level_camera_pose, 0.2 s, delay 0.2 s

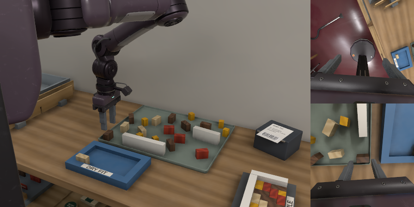R -166 539 1024, 0 100 0, -41 0 -91, 47. L -574 213 797, 0 100 0, 85 0 52, 110. Base. Camera 1470, 0 41 91, 100 -1 0
R459635506500600500459500409047 L357553449500600500585500552110 B500500500

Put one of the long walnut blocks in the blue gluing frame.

R458642506500600500456500410047 L356553449500600500585500552110
